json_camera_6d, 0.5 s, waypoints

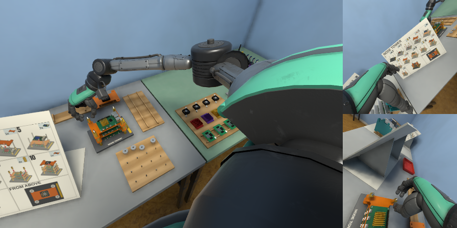R -323 8 624, -10 68 73, -95 14 -27, 23, tips 15 28 124, 24 66 125, 7 66 125, -10 40 66, -22 39 60. L -529 246 133, -3 67 74, 30 71 -64, 96, tips 15 12 123, 21 -106 124, 4 -106 125, -13 -107 122, -28 -104 102. Base. Head -46 46. Camera 593, 3 -67 -74
{"right": {"position": [-0.323, 0.008, 0.624], "rotation": [0.287, 0.718, -0.634, -0.953, 0.145, -0.268], "gripper": 0.023, "thumb": [0.015, 0.028, 0.124], "index": [0.024, 0.066, 0.125], "middle": [0.007, 0.066, 0.125], "ring": [-0.010, 0.040, 0.066], "little": [-0.022, 0.039, 0.060]}, "left": {"position": [-0.529, 0.246, 0.133], "rotation": [0.954, -0.202, 0.223, 0.299, 0.712, -0.636], "gripper": 0.096, "thumb": [0.015, 0.012, 0.123], "index": [0.021, -0.106, 0.124], "middle": [0.004, -0.106, 0.125], "ring": [-0.013, -0.107, 0.122], "little": [-0.028, -0.104, 0.102]}, "base": [0.000, 0.000, 0.000], "head": [-0.799, 0.804]}

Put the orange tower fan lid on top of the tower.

{"right": {"position": [-0.320, -0.050, 0.620], "rotation": [0.042, 0.745, -0.666, -0.994, -0.037, -0.104], "gripper": 0.023, "thumb": [0.015, 0.028, 0.124], "index": [0.024, 0.066, 0.125], "middle": [0.007, 0.066, 0.125], "ring": [-0.010, 0.041, 0.065], "little": [-0.021, 0.039, 0.059]}, "left": {"position": [-0.529, 0.246, 0.133], "rotation": [0.954, -0.201, 0.223, 0.299, 0.712, -0.636], "gripper": 0.096, "thumb": [0.015, 0.012, 0.123], "index": [0.021, -0.106, 0.124], "middle": [0.004, -0.106, 0.125], "ring": [-0.013, -0.107, 0.122], "little": [-0.028, -0.104, 0.102]}, "base": [0.000, 0.000, 0.000], "head": [-0.799, 0.804]}
